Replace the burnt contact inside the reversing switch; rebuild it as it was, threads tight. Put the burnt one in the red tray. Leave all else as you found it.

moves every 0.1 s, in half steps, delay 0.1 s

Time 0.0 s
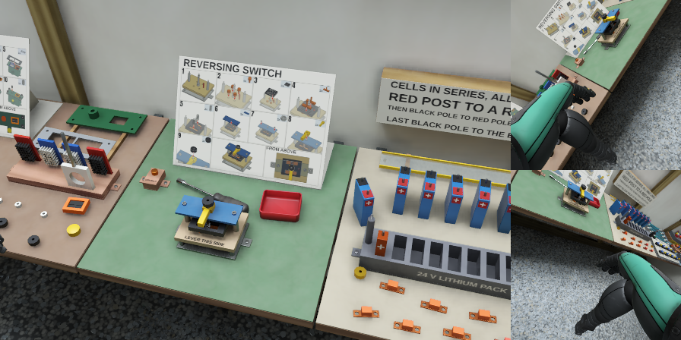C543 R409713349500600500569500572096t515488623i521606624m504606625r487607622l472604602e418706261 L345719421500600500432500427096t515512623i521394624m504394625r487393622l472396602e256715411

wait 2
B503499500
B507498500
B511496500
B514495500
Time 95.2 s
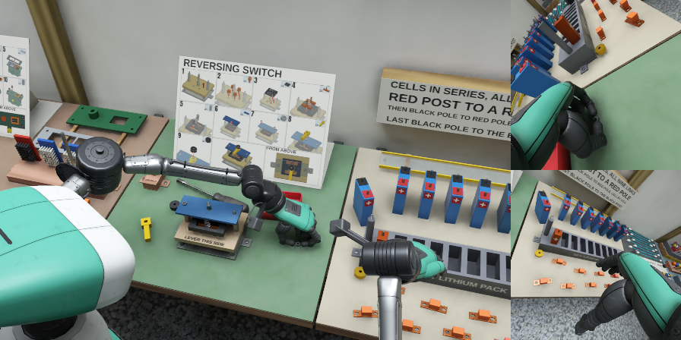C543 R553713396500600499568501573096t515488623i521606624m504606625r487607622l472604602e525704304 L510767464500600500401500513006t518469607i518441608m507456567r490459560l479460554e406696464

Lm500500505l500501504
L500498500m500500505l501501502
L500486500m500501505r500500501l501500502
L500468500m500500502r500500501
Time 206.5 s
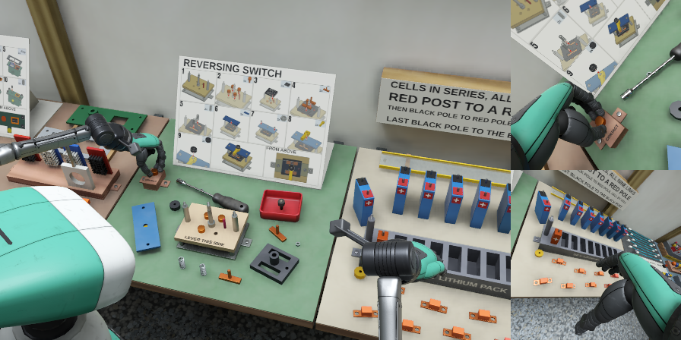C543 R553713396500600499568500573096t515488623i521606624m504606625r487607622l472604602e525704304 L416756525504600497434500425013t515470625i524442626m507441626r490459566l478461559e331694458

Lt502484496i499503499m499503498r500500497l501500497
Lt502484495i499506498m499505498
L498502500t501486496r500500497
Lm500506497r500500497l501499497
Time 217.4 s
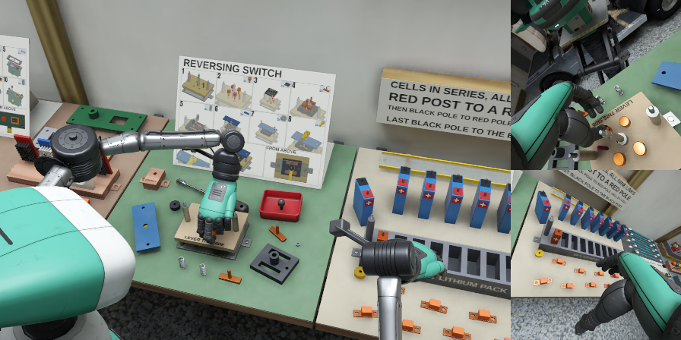C543 R553713396500600499568500573096t515488623i521606624m504606625r487607622l472604602e525704305 L460747462494600500532502595019t515470624i524436625m506436625r490459562l479461556e394691468

L500526500
L498528502t499500500l500500501
L498528502r500501501e504508501
L498530500t498500500e504506499
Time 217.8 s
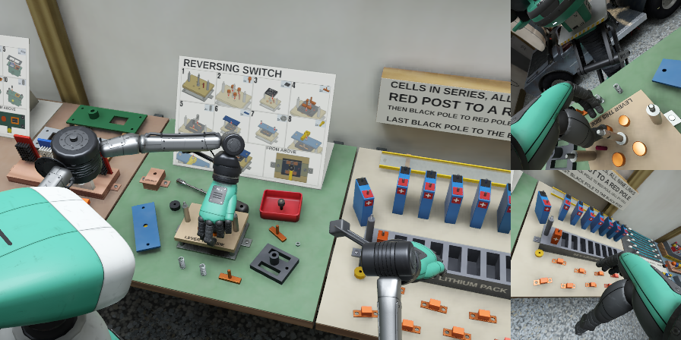C543 R553713396500600499568500573096t515488623i521606624m504606625r487607622l472604602e525704305 L460749462495600500532501595019t516470624i524436625m506436625r490459564l479461559e394692468

hold
Lt497500501
hold
Lt497503501r500500501
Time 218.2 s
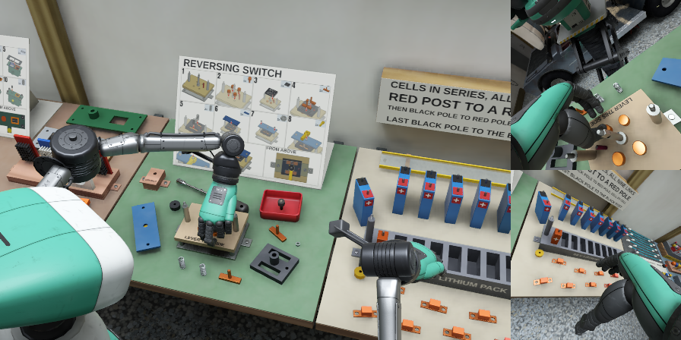C543 R553713396500600499568500573096t515488623i521606624m504606625r487607622l472604602e525704304 L460749462496600502532500595019t516470623i524436625m506436625r490460565l479461559e394691468

L496516499t498498501i499504500m500504500
L496496499
L498476502t499497500i500504500m500504500
L500460500i500501500m500501500
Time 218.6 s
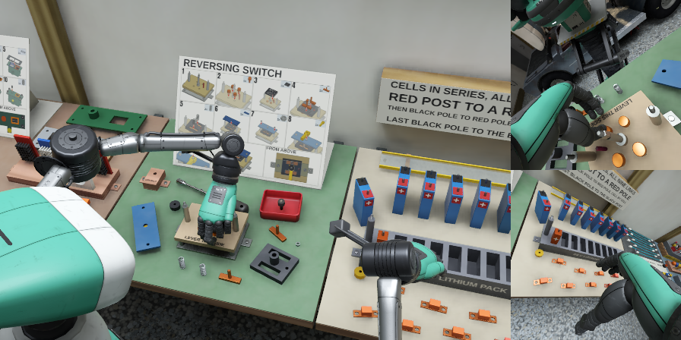C543 R553713396500600499568501573096t515488623i521606624m504606625r487607622l472604602e525704304 L460749462494600501532501595014t515469625i523440625m506440625r490460566l479461559e394691468

L500464498t501492498i500503499m500503499r500500499l500500499
L498482498t500498500i500501500m500501500r499500500l501500500
Lt500495499i500502500m500503499r500500499
Lt501488496i499506498m500506497r500500497l500499498
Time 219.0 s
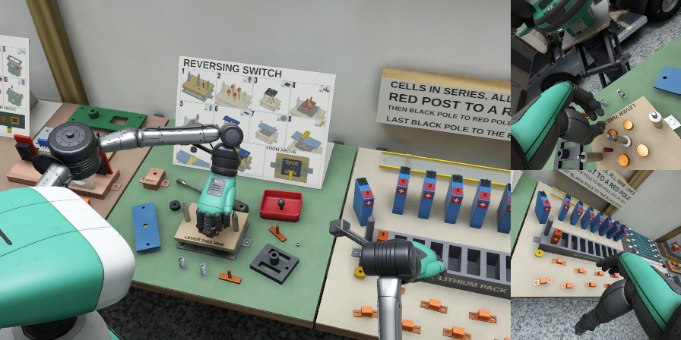C543 R553713396500600499568500573096t515488623i521606624m504606625r487607622l472604602e525704304 L460743461494600500532502595007t515464624i524442625m506442625r490460566l479461559e394689468

Lt500498500i500501500m500501500r500499500l499500500
Lt499505502i500497501m500497502r500500501l500500501
Lr500500502
Lt500505501
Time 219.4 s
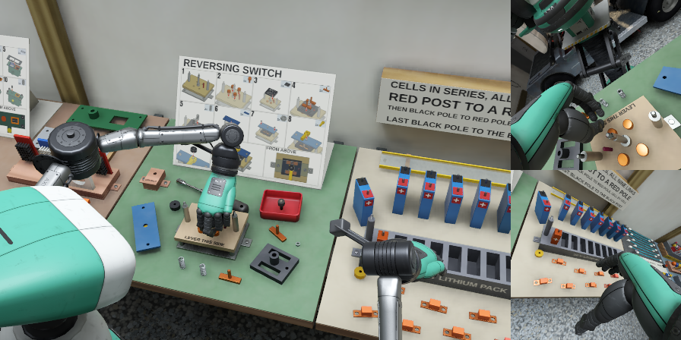C543 R553713396500600499568501573096t515488623i521606624m504606625r487607622l472604602e525704305 L460743462494600500532502595005t515462624i523442625m506442625r490460565l479461559e394689468

hold
hold
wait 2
Lt500502501i501497501m500501499
Lt500512502i500485503m499508492
